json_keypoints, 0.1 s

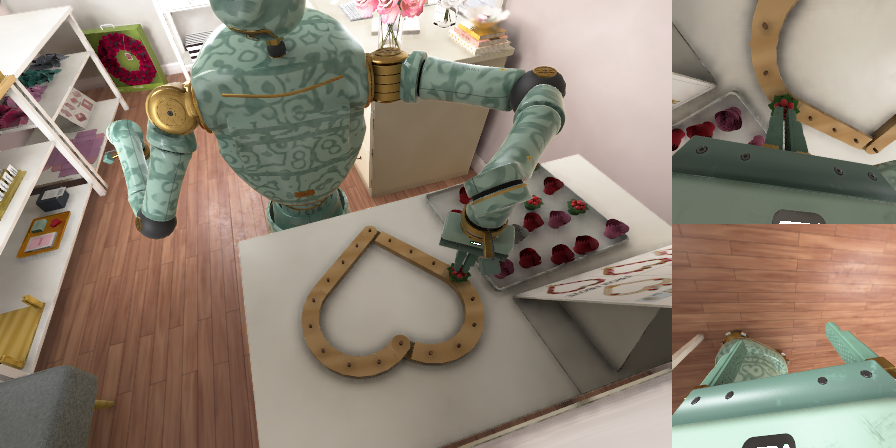R -88 -485 698, -17 -6 -98, -93 -32 19, 110. L 545 281 847, -1 1 -100, -54 -84 0, 5. Base. Camera 833 1 1398, -63 8 -77, 20 98 -6
{"right": {"points": [-67.3, -477.9, 815.9, -28.0, -464.3, 686.0, -148.5, -506.5, 710.0]}, "left": {"points": [546.3, 279.5, 967.3, 538.2, 270.1, 847.3, 551.8, 291.0, 847.4]}, "base": [0.0, 0.0, 0.000]}

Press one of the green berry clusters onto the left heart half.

{"right": {"points": [-67.3, -478.0, 815.8, -28.0, -464.3, 685.9, -148.5, -506.5, 709.9]}, "left": {"points": [546.7, 279.4, 960.7, 538.0, 269.0, 840.7, 552.9, 292.0, 840.8]}}
